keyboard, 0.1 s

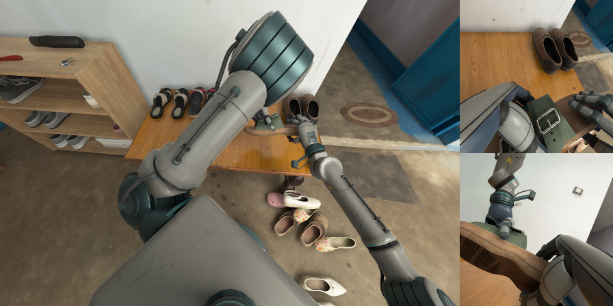R 254 494 437, -22 61 76, -6 -79 61, 53, tips 15 8 121, 22 76 123, 4 76 123, -12 76 120, -28 75 108. L 179 502 457, 56 60 -57, -15 -60 -78, 77, tips 16 10 121, 21 -81 123, 4 -83 123, -13 -86 120, -28 -100 99. Camera 1104, 0 85 53, 100 0 0

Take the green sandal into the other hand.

R> z40 index 0 3 -2 middle 0 3 0 ring 0 4 0 L> x15 thumb 0 -1 0 index 1 1 1
